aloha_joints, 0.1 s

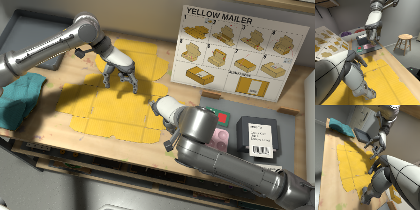R joints 34 58 -59 139 34 -62 39, 483 -120 145, 3 4 -100, 68 73 5, 27, tips 15 21 122, 17 81 123, 7 47 80, -11 43 71. L joints 54 33 -48 89 98 -79 -27, 582 43 130, -37 -2 -93, -4 100 0, 54, tips 11 -3 134, 16 -99 136, 7 -47 80, -11 -44 71. Torso joints 805. Base. Camera 141 -159 969, 43 7 -90, 20 -98 2
[0.936, 0.582, -0.837, 1.551, 1.714, -1.371, -0.472, 0.52, 0.011, -0.003, 0.134, 0.016, -0.099, 0.136, 0.007, -0.047, 0.080, -0.011, -0.044, 0.071, 0.596, 1.007, -1.022, 2.430, 0.587, -1.079, 0.681, 0.26, 0.015, 0.021, 0.122, 0.017, 0.081, 0.123, 0.007, 0.047, 0.080, -0.011, 0.043, 0.071, 0.805, 0.000, 0.000, 0.000]

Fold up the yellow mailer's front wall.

[0.935, 0.584, -0.837, 1.562, 1.711, -1.369, -0.464, 0.52, 0.011, -0.002, 0.134, 0.017, -0.098, 0.135, 0.007, -0.047, 0.081, -0.011, -0.043, 0.072, 0.591, 1.011, -1.020, 2.437, 0.583, -1.078, 0.682, 0.26, 0.015, 0.021, 0.122, 0.016, 0.081, 0.123, 0.007, 0.047, 0.079, -0.011, 0.043, 0.071, 0.805, 0.028, 0.020, 0.005]
